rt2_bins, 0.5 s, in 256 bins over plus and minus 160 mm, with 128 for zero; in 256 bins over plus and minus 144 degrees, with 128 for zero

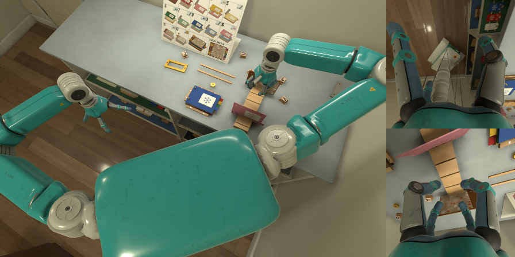R 333 -408 145, -1 0 -100, 95 -32 -1, 52, tips 0 -33 123, 33 0 123, 0 33 123, -33 0 123. L 408 231 158, 0 0 -100, 100 -9 0, 124, tips 0 69 123, 92 0 112, 0 -69 123, -96 0 109. Base. Camera -13 -50 845, 34 -5 -94, -30 -95 -6

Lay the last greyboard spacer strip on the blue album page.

0 111 27 112 128 128 131 149 128 128 128 128 128 128 128 128 128 128 128 128 128 128 128 128 128 128 6 128 128 128 128 128 128 128 128 128 128 128 128 128 128 128
